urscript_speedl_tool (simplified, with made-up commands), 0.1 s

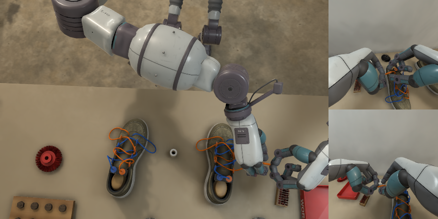R 257 810 77, 51 82 -27, -22 -18 -96, 3, tips 21 41 153, 24 75 155, 9 54 93. L 288 835 71, -64 74 20, 14 -14 98, 0, tips 23 -48 133, 28 -65 136, 9 -56 79. Base. Camera 1023, -1 96 27, 100 1 0

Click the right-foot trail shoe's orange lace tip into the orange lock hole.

right: speedl(in_tool([0.000, 0.000, 0.000, 0.00, 0.00, 0.00]), a=5)
right: rq_move(249)
right: set_thumb([0.001, 0.011, -0.002])
right: set_index([0.000, 0.000, 0.000])
right: set_middle([0.000, 0.000, 0.000])
left: speedl(in_tool([0.000, 0.000, 0.000, 0.00, 0.00, 0.00]), a=5)
left: rq_move(255)
left: set_thumb([0.000, 0.000, 0.000])
left: set_index([0.000, 0.000, 0.000])
left: set_middle([0.000, 0.000, 0.000])
set_base([0.000, 0.000, 0.00])
